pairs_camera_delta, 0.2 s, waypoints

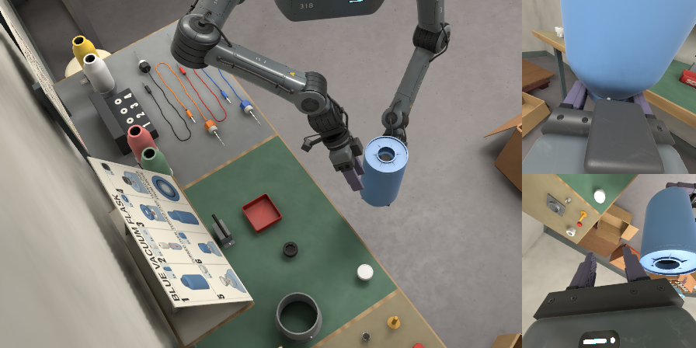R 249 11 1436, 46 72 51, 19 -65 74, 49. L 361 74 1740, -34 84 -42, -94 -27 23, 67. Camera 1627, -9 -47 -88

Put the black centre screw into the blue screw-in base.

R: position x=-24 y=+37 z=+34 rotation rx=-17.0 ry=-11.4 rz=-12.1 grip=+15 | L: position x=+0 y=+0 z=-1 rotation rx=-0.1 ry=+0.0 rz=+0.0 grip=-8
